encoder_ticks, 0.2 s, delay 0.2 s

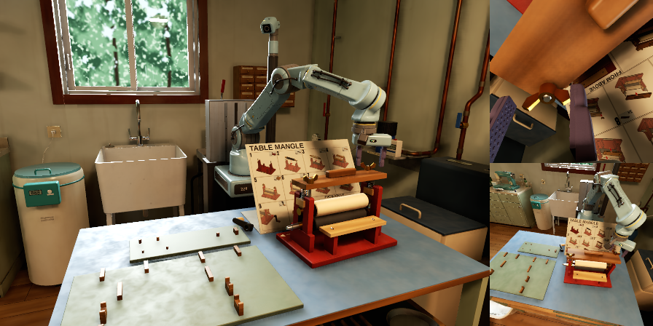R joints -7 46 14 62 -36 88 -158, 674 155 236, -1 0 -100, -47 -88 0, 56. Torso joints 575. Base. Camera 1434 -496 454, -91 33 -23, 34 94 1
1965,2566,2209,2755,1641,3046,255,56,575,0,0,2048

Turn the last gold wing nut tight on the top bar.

1964,2563,2210,2761,1643,3043,258,56,575,0,0,2048
